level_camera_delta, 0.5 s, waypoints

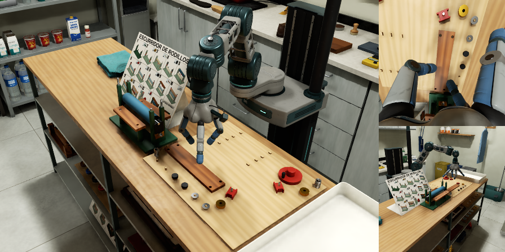R 35 728 984, 0 100 1, -100 0 5, 39, tips 0 -29 157, 124 0 138, 0 29 157, -124 0 138. Base. Camera 875, 0 56 83, 100 0 0

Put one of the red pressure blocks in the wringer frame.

R598571384499553501499t500500500i500500500m500500500r500500500 B500500500
